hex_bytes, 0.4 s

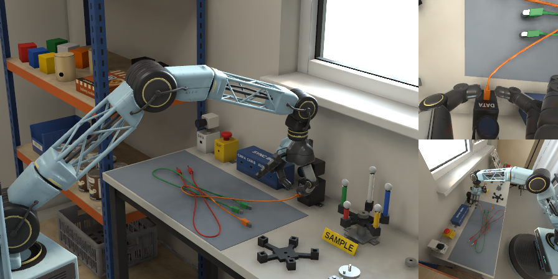R 261 885 1823, -1 100 3, -65 -3 76, 24, tips 0 -25 158, 30 124 158, 0 22 160, -30 125 157. Camera 1688, 0 37 93, 100 0 0

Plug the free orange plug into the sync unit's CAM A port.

8F382968887D4D3A60D87800800800800800800800800800800800800
